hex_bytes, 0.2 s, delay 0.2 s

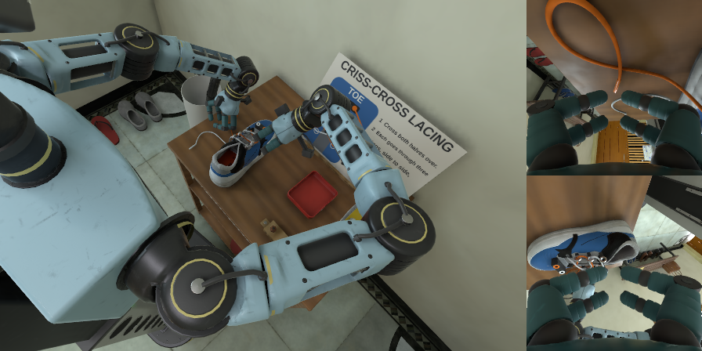R 52 634 403, -59 80 6, -58 -38 -72, 14, tips 19 -15 109, 19 15 109, -19 15 109, -19 -15 109. L -93 800 566, -43 87 -27, 53 0 -85, 14, tips 19 15 109, 19 -15 110, -19 -15 109, -19 15 109. Base. Camera 820, 8 90 43, 100 -9 0

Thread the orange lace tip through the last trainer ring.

800800800800800800E0B80080080080080080080080080080080080082F80183A85880089ADEF800800800800800800800800800800800800800800800
